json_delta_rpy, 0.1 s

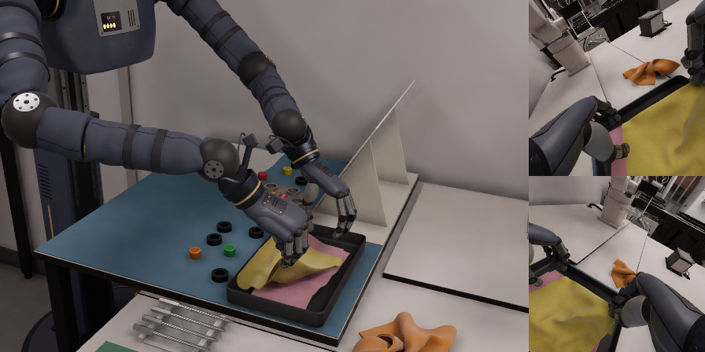R 679 -155 112, -3 24 -97, 97 25 4, 0, tips 15 39 125, 21 48 125, 3 47 125, -13 47 122, -27 49 109. L 659 12 75, 6 -20 -98, -99 -12 -4, 44, tips 15 -17 125, 21 -76 126, 4 -76 125, -13 -76 122, -28 -78 110. Base. Camera 1140 -940 670, -50 76 -41, 83 56 2

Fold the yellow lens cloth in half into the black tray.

{"right": {"grip": 0.01}}
